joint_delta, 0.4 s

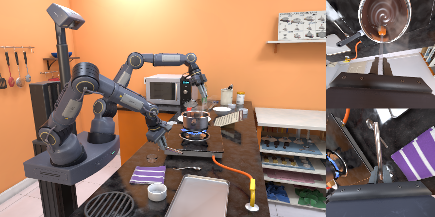R joints -3 42 28 101 -36 35 73, 478 33 974, 16 39 -91, -35 -84 -42, 12. L joints -11 33 -40 56 22 71 132, 626 350 1174, 42 -17 -89, 37 93 0, 11. Torso joints 546. Base. Camera 814 -1003 1430, -30 92 -24, 95 30 -1

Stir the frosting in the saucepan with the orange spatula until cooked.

R500499500501500500500488 L549447499541503505429489 B500500500
